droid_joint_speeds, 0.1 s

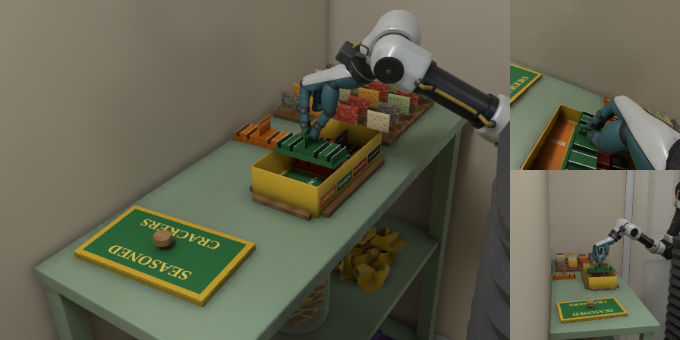R joints -1 16 122 6 -76 36, 451 -289 113, 19 19 -96, 91 -40 10, 0, tips 15 39 124, 24 50 126, 6 52 124, -10 43 55, -22 42 51. Torso joints 428. Base. Camera 186 629 589, 33 -80 -50, -93 -35 -5

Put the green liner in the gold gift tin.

[-0.12, -0.12, -0.26, -0.10, 0.37, -0.07, 1.00, 0.000, 0.000, 0.000, 0.000, 0.000, 0.000, 0.000, 0.000, 0.000, 0.000, 0.000, 0.000, 0.000, 0.000, 0.000, 0.000, 0.000, 0.000, 0.00]
